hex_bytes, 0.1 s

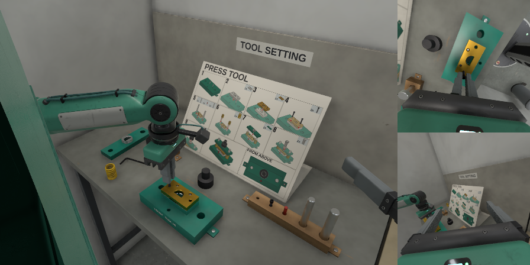R 268 239 274, -20 7 98, 98 5 19, 110. L -76 460 478, 1 100 0, -45 0 -89, 9. Base. Camera 555, 0 56 83, 100 0 0

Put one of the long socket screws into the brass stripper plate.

8008008008008008000008037FE81B800800800FFF800800800
